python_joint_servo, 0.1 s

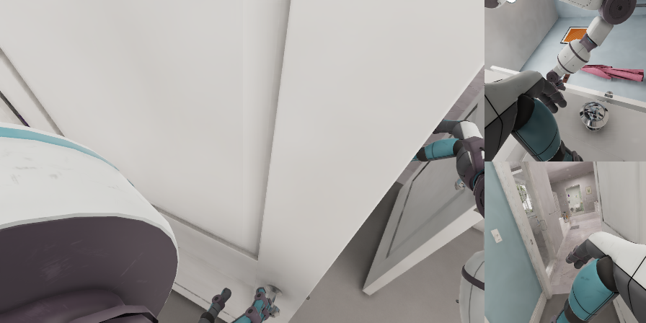R joints 37 17 -25 120 25 -66 61, 687 40 1143, 25 72 -64, 96 -14 23, 119, tips 21 -14 152, 30 130 154, 6 130 155. L joints -36 57 -46 138 -123 -56 77, 200 139 970, 95 8 -30, -27 69 -67, 91, tips 21 -2 154, 30 -114 155, 6 -113 155. Torso joints 553. Camera 107 53 1533, 50 46 -74, 67 -74 0
right.servo_j([0.644, 0.293, -0.439, 2.086, 0.432, -1.144, 1.056])
right.gripper.move(0.119)
right.move_thumb(0.021, -0.014, 0.152)
right.move_index(0.030, 0.130, 0.154)
right.move_middle(0.006, 0.130, 0.155)
left.servo_j([-0.632, 0.998, -0.806, 2.416, -2.155, -0.984, 1.347])
left.gripper.move(0.091)
left.move_thumb(0.021, -0.002, 0.154)
left.move_index(0.030, -0.114, 0.155)
left.move_middle(0.006, -0.113, 0.155)
torso.move(0.553)

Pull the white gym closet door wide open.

finish()
